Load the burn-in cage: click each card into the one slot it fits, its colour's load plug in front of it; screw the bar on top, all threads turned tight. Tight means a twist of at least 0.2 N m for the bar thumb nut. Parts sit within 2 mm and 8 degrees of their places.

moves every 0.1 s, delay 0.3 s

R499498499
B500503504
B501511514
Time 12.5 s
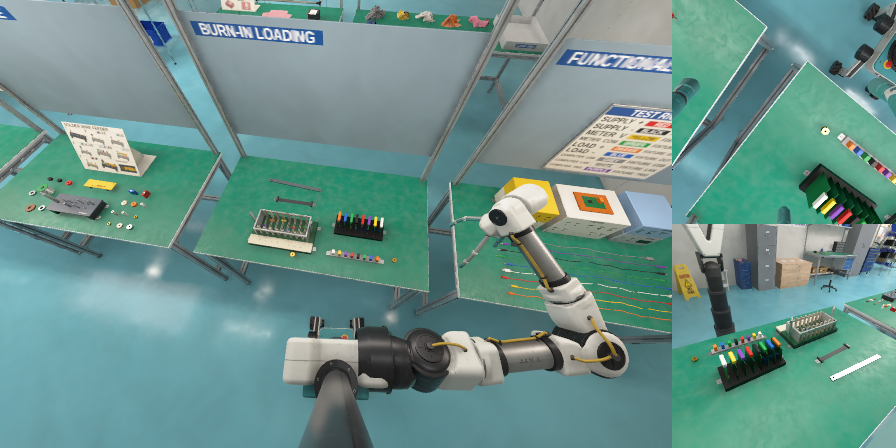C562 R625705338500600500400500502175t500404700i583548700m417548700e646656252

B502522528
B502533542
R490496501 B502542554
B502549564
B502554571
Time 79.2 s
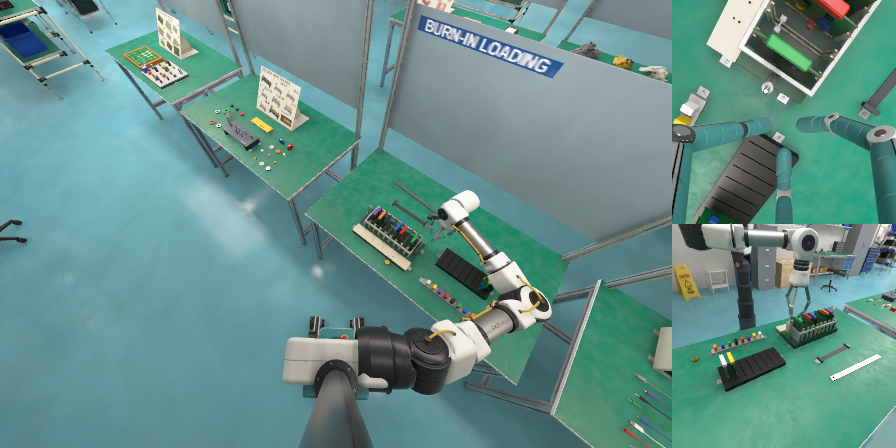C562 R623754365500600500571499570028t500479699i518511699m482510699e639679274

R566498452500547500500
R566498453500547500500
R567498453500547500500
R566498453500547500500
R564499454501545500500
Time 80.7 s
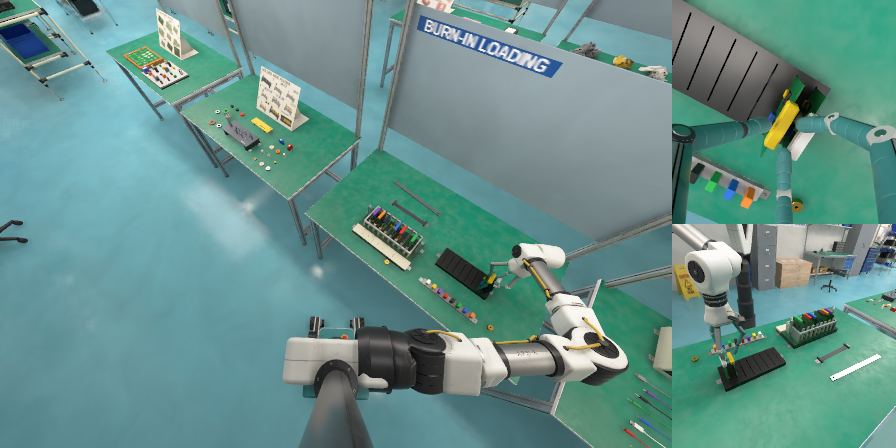C562 R685772324500600500575501434028t500479699i518510699m482510699e645660249

hold
hold
Rt500503500i498499500m501499501
Rt500505500i496498500m503498501
Rt500505500i496498500m504498500
Rt500505500i496498500m505497500
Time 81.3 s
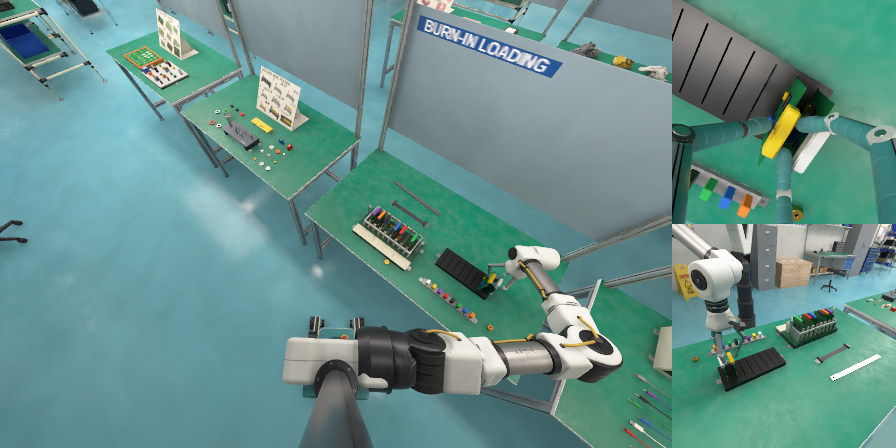C562 R685774324500600500575500434028t500479700i518510699m482510699e645660249

Rt500501500i496497500m505497500
Ri500499500m505497500
Rt500500499m506496499
Rm506496499
Rm506496499
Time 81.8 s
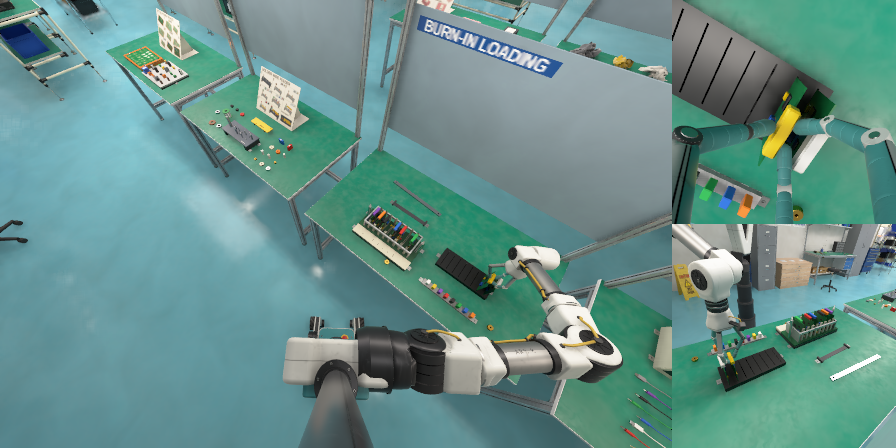C562 R685774324500600500575500434018t500483700i513508700m487508700e645660249

Rt500501500m506496499
Rm506496499
Rt500501500m506495499
Rt500506498i494497498m507495497
Rt500514495i484491494m516489492
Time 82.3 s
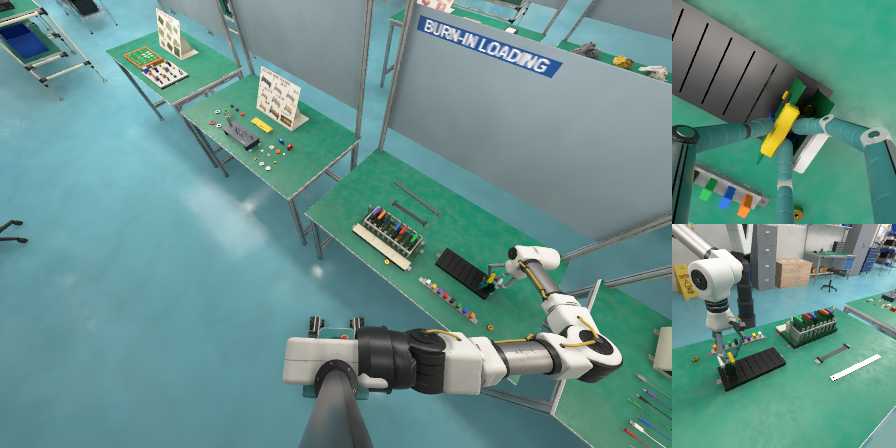C562 R685774324500600500575500434016t500482700i514508700m492506700e645660249

Rt500522492i475486489m525484486
Rt500523491i479486489m525482485
R499496499t500523492i481486491
R499488499i482486491m524481486
R499476499t500522492
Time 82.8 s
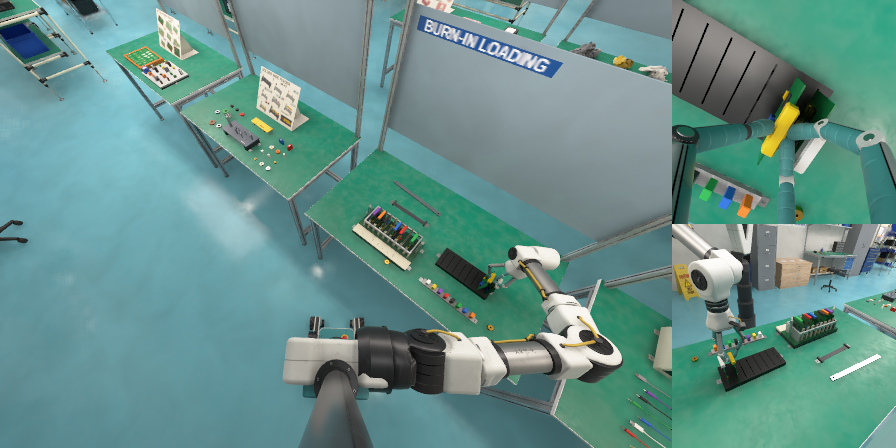C562 R685774324500600500575500434007t500484699i506505697m497505699e645660249

R499458499m523481486
R498442498
R498428498e500482485
R497421499m522480486
R494423501500497500500
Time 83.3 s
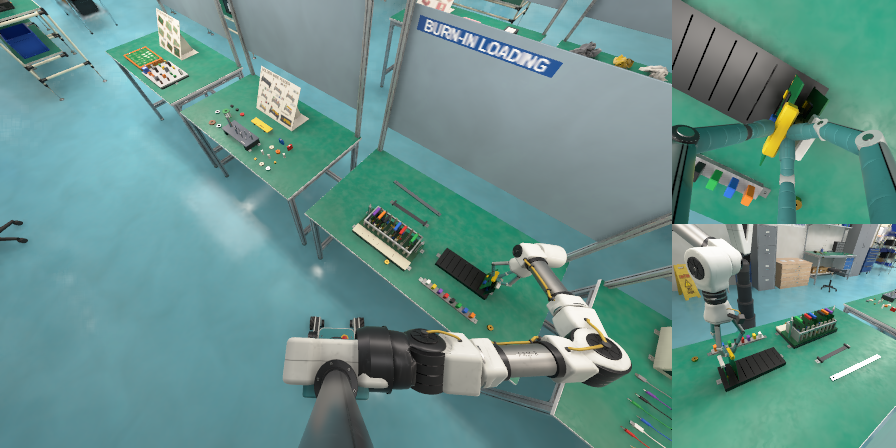C562 R685762324500600501575500434007t500484699i506505697m498505699e645655246

R489432505499492500500
R477448513499482500500
R463464523499472501500i482485490m521479486
R449481532500461501500
R440491538500453500500
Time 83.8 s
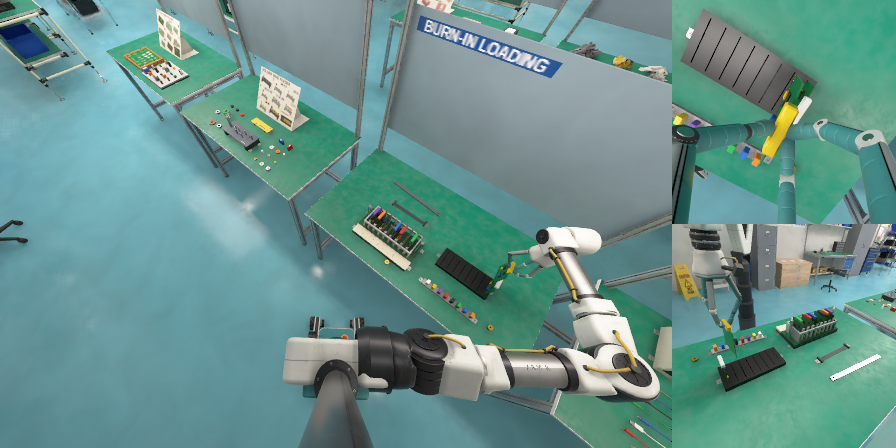C562 R682732326501600501581500441007t500484699i506505697m498505699e645649241

R434497541500449500500
R432498542500447500500i482486491m520478487
R432498543500447500500
R432498543500447500500
R432498543500447500500
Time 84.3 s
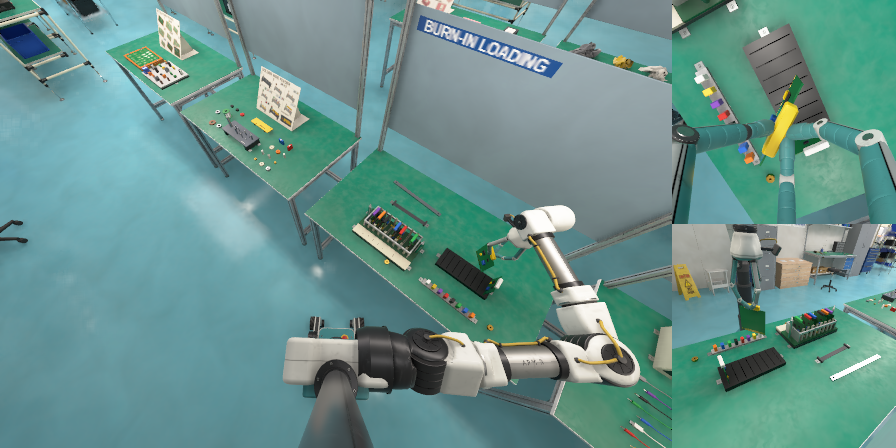C562 R657728342500600500600500505007t500484699i506504697m498505699e645657250

R432499543500447500500
R432499543500446500500i483485491m519477487
R432499542500446500500
R432498542500447500500e476522556
R432498542500447500500e473516556
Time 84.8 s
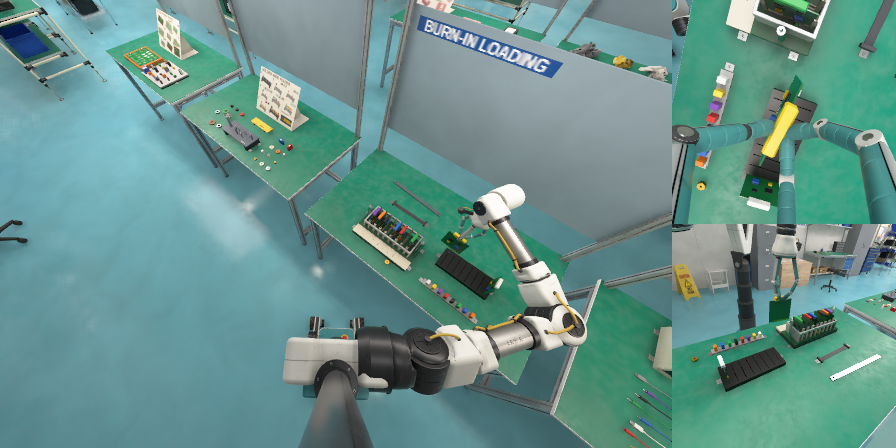C562 R628728360500600500566500575007t500484699i506504697m498505699e641672270

R432498543500447500500e472505555
R432498543500446500500e470497554
R432498543501447500500e468491553
R433498541501448500500i484486492m518476487e465493550
R439503537501452500500
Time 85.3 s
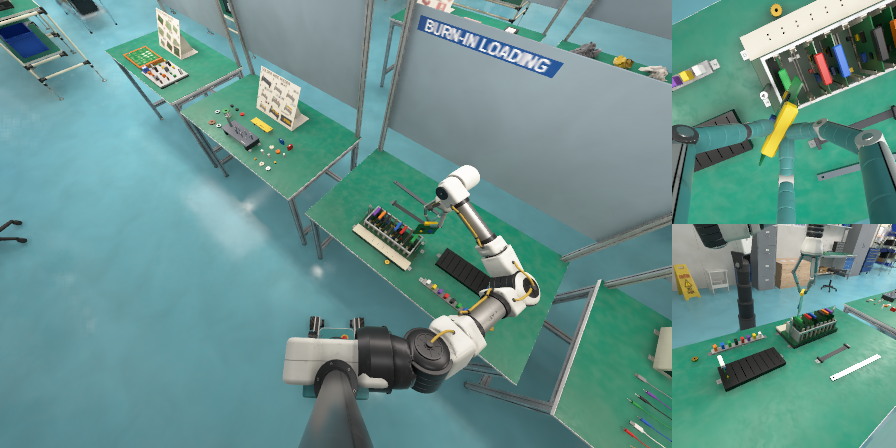C562 R599728379500600499492501600007t500483699i507504697m498504699e629678295

R447509532501458500500
R461522523501469500500
R475533515501480500500
R488536506500490500500
R495529502
